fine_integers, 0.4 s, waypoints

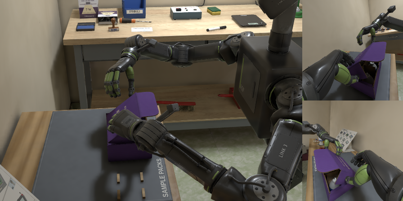R 505 -87 156, -6 61 -79, 70 59 40, 49, tips 15 15 124, 21 79 125, 4 79 126, -12 79 122, -28 82 109. L 493 89 124, -4 -59 -80, -67 61 -42, 41, tips 15 -19 124, 21 -75 125, 4 -75 125, -12 -76 122, -28 -77 109. Base. Camera 514 1008 754, -8 -86 -50, -100 9 0
50514,-8735,15629,-10038,-25366,-8258,4907,1523,1513,12441,2135,7945,12547,404,7896,12560,-1223,7921,12192,-2768,8204,10944,49320,8870,12383,9795,-25804,8270,4087,1515,-1923,12404,2106,-7525,12507,424,-7496,12507,-1214,-7582,12188,-2763,-7725,10907,0,0,0

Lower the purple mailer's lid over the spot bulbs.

47732,-3040,20870,-14848,-22360,-5743,4981,1538,1463,12443,2142,7942,12547,408,7916,12556,-1220,7953,12194,-2760,8232,10940,49291,8930,12368,9845,-25754,8311,3864,1527,-1913,12405,2103,-7107,12481,346,-7456,12495,-1210,-7589,12184,-2756,-7724,10905,-4,1,0
